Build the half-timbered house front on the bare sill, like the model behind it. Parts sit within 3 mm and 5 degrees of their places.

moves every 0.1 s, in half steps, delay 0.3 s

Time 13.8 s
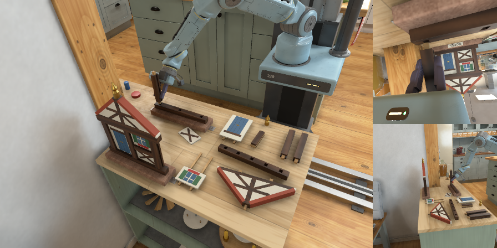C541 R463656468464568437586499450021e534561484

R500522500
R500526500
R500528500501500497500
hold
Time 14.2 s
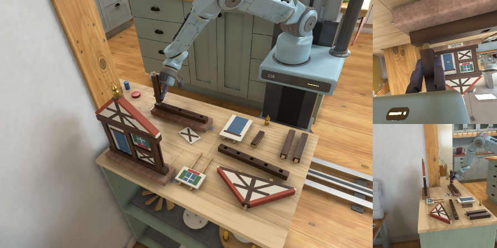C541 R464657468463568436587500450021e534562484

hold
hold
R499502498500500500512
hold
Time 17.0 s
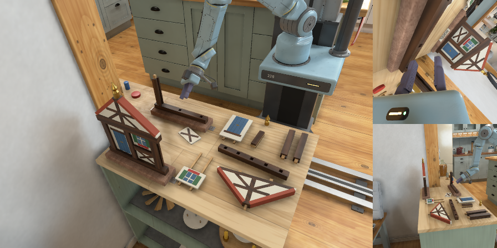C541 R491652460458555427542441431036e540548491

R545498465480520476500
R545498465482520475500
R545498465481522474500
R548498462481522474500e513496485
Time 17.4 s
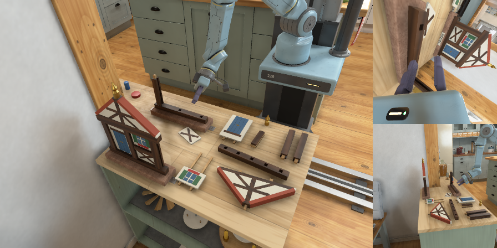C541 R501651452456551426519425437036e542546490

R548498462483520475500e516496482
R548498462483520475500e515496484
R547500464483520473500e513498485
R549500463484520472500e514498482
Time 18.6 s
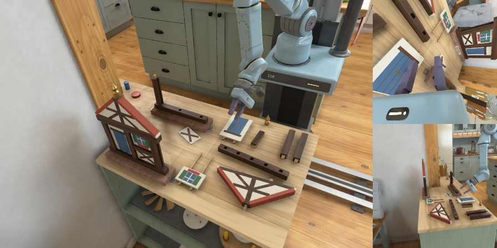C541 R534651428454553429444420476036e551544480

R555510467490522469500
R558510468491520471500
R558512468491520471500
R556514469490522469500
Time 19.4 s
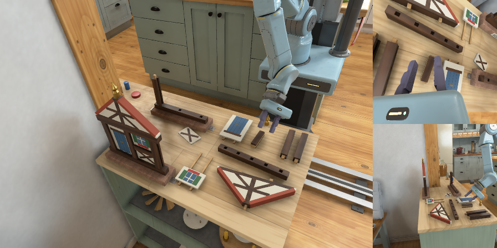C541 R558656414457563435413452511036e557548469

R557520475493522470500
R558522477493522470500
R551522478493522472500
R546520480492520475500
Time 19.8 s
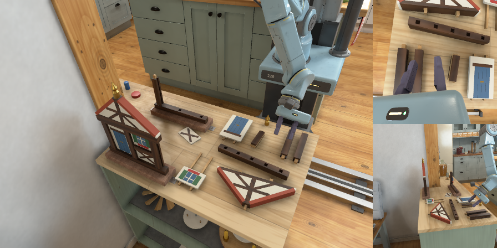C541 R571659408462568438408474528036e561551463

R535520485493516481500
R520516491496510487500
R508510494498506492500
R503504496498504496500
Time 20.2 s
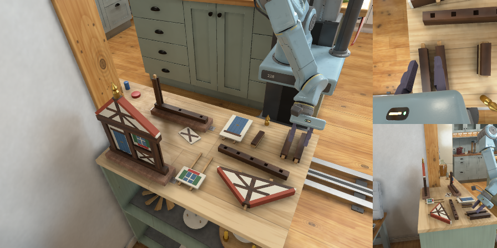C541 R582664404466572440410495544036e563557457

R502502499499502498500
R500500500
hold
hold
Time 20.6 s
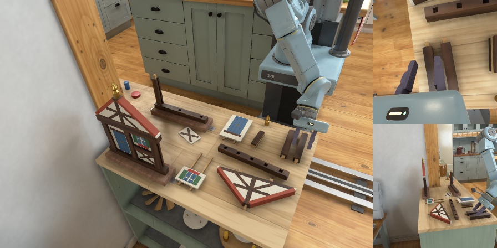C541 R584666403468573440412500548036e562560455

hold
R500510496
R498522492500498500500
R497532488
R494534487
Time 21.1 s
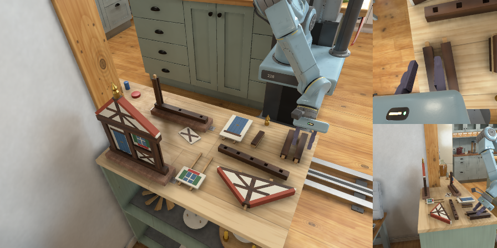C541 R584666403468573440412500548036e562560455

R495530489
R497522493
R498510496
hold
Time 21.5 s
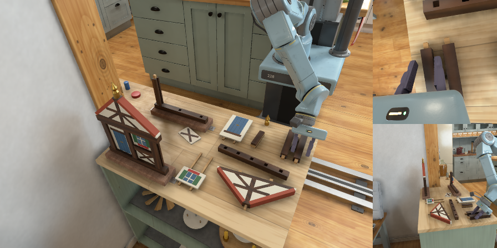C541 R583673400468573440412500547036e561566452

hold
R500500500500500500464
hold
hold
hold
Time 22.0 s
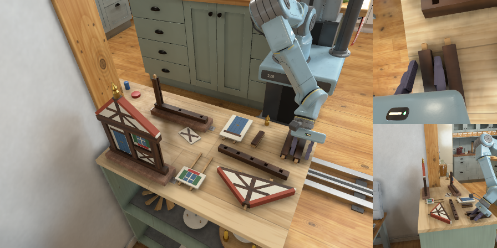C541 R583675399468573440412500547036e560569451

hold
hold
hold
hold
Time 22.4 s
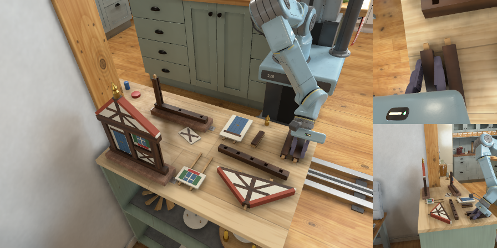C541 R583675399468573440412500547021e560569451

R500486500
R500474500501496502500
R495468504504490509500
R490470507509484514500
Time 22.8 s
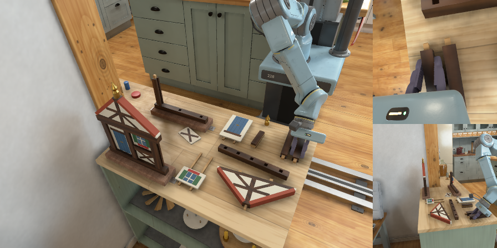C541 R583675399468573440412500547021e560569451

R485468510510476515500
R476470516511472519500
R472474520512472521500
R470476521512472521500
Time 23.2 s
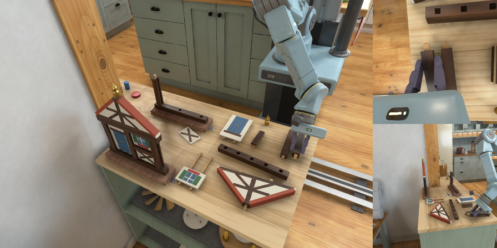C541 R582669400468573440409494541023e562561454

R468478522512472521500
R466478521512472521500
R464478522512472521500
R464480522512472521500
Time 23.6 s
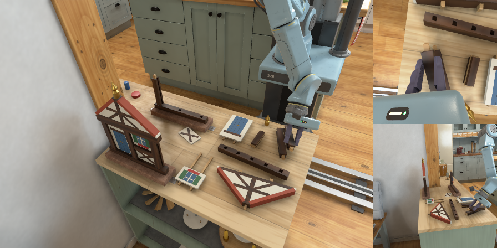C541 R576663404470574440405477519021e563553460

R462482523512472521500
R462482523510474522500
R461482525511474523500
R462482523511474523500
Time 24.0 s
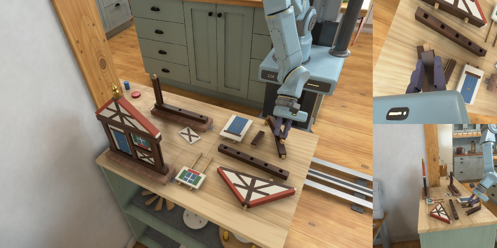C541 R568658409471575440408461496021e563546467

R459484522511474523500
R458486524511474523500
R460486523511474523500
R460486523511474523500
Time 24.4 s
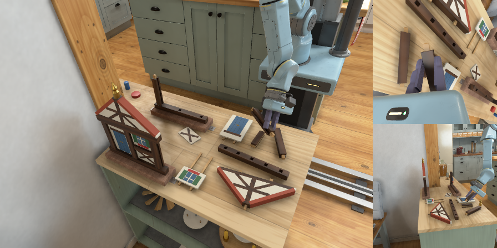C541 R560654414471574440419447474021e563541472

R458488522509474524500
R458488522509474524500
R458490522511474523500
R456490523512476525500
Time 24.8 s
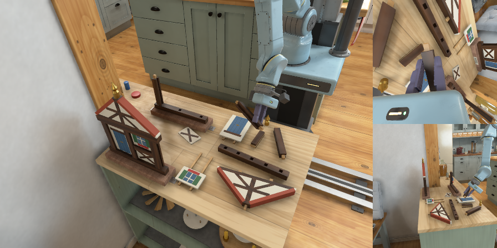C541 R551651419469574440437437454021e563537477

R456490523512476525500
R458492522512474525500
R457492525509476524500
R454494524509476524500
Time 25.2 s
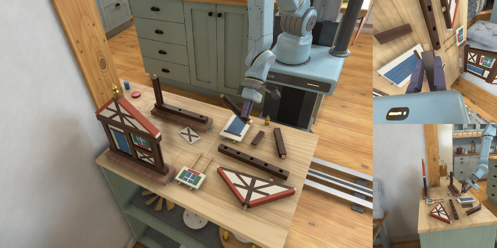C541 R542649424467573440460432439021e561535482

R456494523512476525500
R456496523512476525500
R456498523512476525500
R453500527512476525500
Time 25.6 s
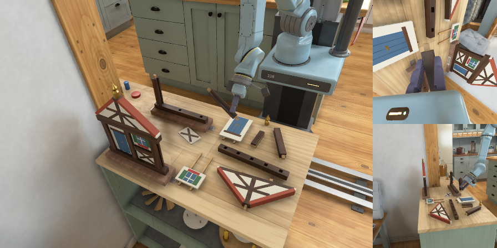C541 R532647429465571439486432428021e559534486

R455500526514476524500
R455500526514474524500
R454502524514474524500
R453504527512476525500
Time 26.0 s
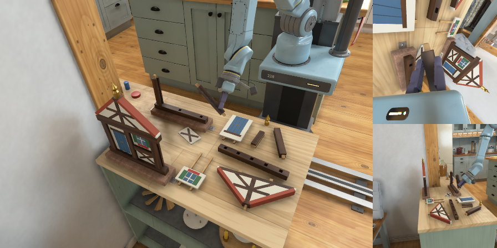C541 R522647434463570439513439422021e557534488

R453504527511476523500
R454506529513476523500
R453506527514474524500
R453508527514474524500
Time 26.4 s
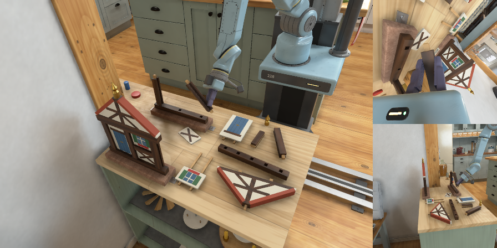C541 R512647440462569439539452422021e553536490

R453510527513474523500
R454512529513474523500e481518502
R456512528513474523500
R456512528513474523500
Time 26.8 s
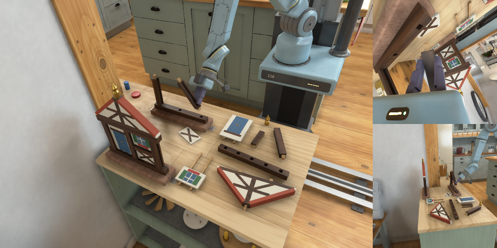C541 R502649446462568438561468427021e548539493

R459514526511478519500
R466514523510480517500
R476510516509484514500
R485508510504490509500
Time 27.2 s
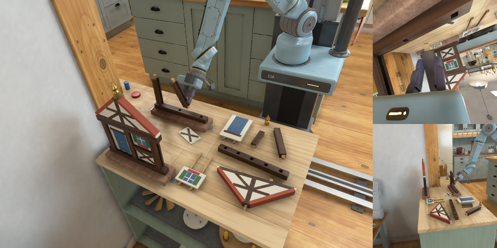C541 R491651452462568437578487439021e544543494

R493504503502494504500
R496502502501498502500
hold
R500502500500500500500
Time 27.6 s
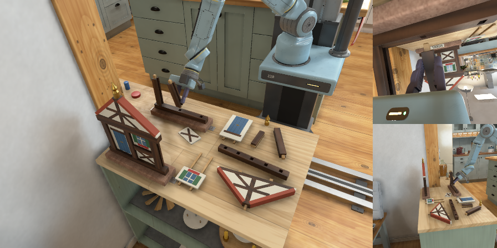C541 R486654455463568437586499449021e540546494

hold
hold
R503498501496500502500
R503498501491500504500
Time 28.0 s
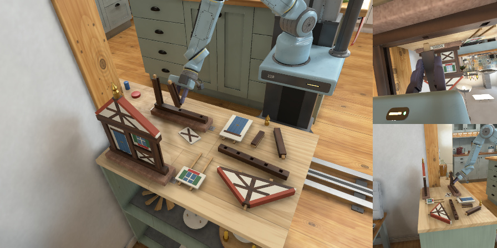C541 R485654456463568436587500450021e540547494

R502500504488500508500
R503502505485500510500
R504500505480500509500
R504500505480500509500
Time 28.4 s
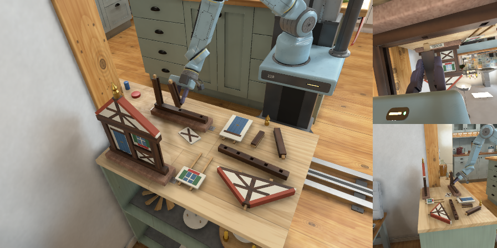C541 R486654456462565434587500450021e539547495

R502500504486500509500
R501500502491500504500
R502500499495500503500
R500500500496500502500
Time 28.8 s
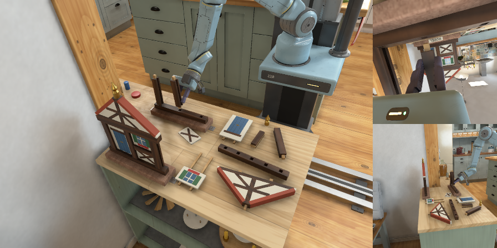C541 R486654457458554427587499450021e535550498

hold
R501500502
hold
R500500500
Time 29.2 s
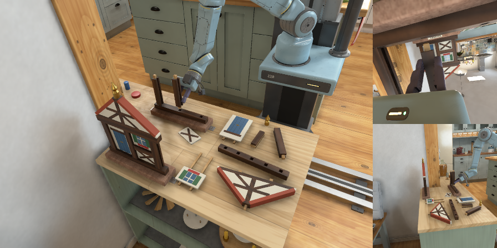C541 R486654457457549424587499450021e533552500

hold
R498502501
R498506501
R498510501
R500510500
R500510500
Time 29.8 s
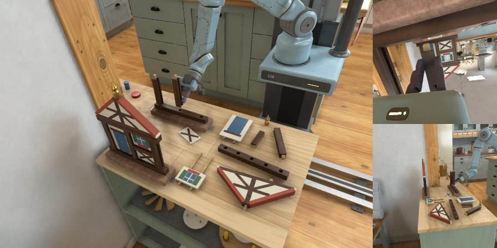C541 R486654457457549424587499450021e533552500

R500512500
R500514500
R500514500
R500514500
